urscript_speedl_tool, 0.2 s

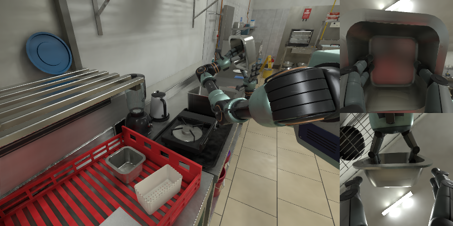R 409 198 924, -31 -95 2, 14 -6 -99, 126, tips 0 -83 141, 12 81 143, -12 82 143. L 378 133 924, 86 -51 11, 11 -4 -99, 88, tips 0 47 149, 12 -58 149, -12 -58 149. Camera 1628, 0 47 88, 100 0 0

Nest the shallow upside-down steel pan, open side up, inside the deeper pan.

speedl(in_tool([-0.005, 0.006, -0.104, 0.00, 0.00, 0.00]), a=5) # right
rq_move(0) # right
set_thumb([0.000, 0.000, 0.000]) # right
set_index([0.000, 0.000, 0.000]) # right
set_middle([0.000, 0.000, 0.000]) # right
speedl(in_tool([0.006, 0.000, -0.021, 0.00, 0.00, 0.00]), a=5) # left
rq_move(0) # left
set_thumb([0.000, 0.000, 0.000]) # left
set_index([0.000, 0.000, 0.000]) # left
set_middle([0.000, 0.000, 0.000]) # left
